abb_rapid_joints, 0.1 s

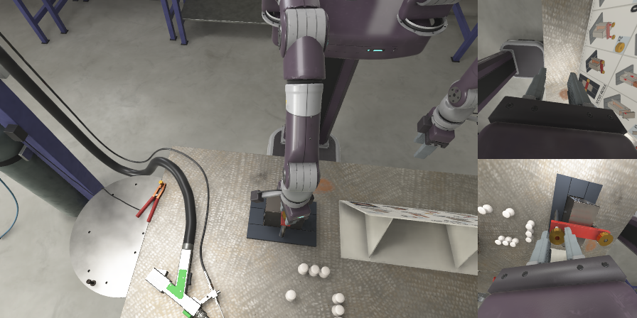R joints -7 67 17 51 0 45 -104, 581 -122 195, -1 0 -100, -93 -38 1, 29. L joints 11 26 43 108 2 3 -112, 335 244 215, -1 0 -100, 99 -14 -1, 43. Torso joints 817. Base. Camera 878 -188 953, -51 -10 -85, -14 99 -3
T_ROB_R: MoveAbsJ [-7.4,66.7,17.0,51.1,-0.3,45.4,-104.5], vmax, fine, tool0;
T_ROB_R: g_MoveTo 29.0;
T_ROB_L: MoveAbsJ [11.5,26.3,42.5,108.3,2.4,3.2,-111.9], vmax, fine, tool0;
T_ROB_L: g_MoveTo 43.2;
Set_torso [817.0];
Set_base [0.0,0.0,0.0];

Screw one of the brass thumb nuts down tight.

T_ROB_R: MoveAbsJ [-7.1,67.8,16.7,50.3,-0.3,45.3,-104.7], vmax, fine, tool0;
T_ROB_R: g_MoveTo 0.0;
